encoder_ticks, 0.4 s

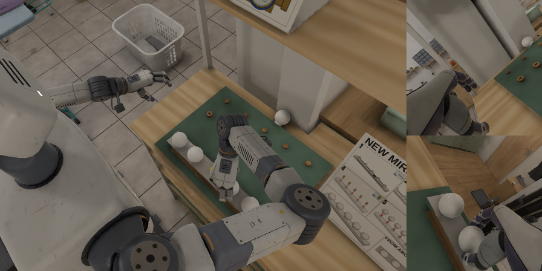R joints 63 18 -96 89 90 -102 -134, 371 -80 78, 0 0 -100, -87 -50 0, 49, tips 16 14 124, 24 78 125, 6 78 125, -10 41 65, -22 39 59. L joints -37 54 7 120 20 -14 30, 437 353 136, 45 -10 -88, -86 20 -47, 71, tips 15 -4 124, 23 -90 125, 6 -90 125, -10 -40 66, -21 -39 60. Torso joints 870. Base. Camera 135 -373 1022, 27 45 -85, 74 -67 -12
2764,2252,953,3065,3072,888,521,49,16,14,124,24,78,125,6,78,125,-10,41,65,-22,39,59,1624,2667,2132,3412,2277,1885,2384,71,15,-4,124,23,-90,125,6,-90,125,-10,-40,66,-21,-39,60,870,0,0,2048

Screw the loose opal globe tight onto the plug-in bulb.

2746,2276,985,3060,3097,916,598,32,15,32,122,23,69,124,6,69,123,-10,41,61,-20,40,55,1624,2666,2132,3413,2277,1884,2384,71,15,-3,124,23,-90,126,6,-90,125,-10,-40,66,-21,-39,60,870,0,0,2048
